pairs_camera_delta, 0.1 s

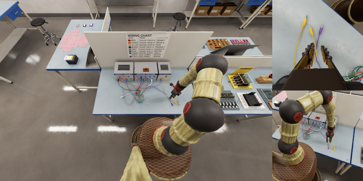R 394 72 1075, 1 46 89, -80 53 -26, 26. Base. Head 0 63. Camera 1086, 0 -45 -89

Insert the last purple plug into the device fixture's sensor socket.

position x=+12 y=+29 z=-11 rotation rx=+0.4 ry=+6.9 rz=+15.0
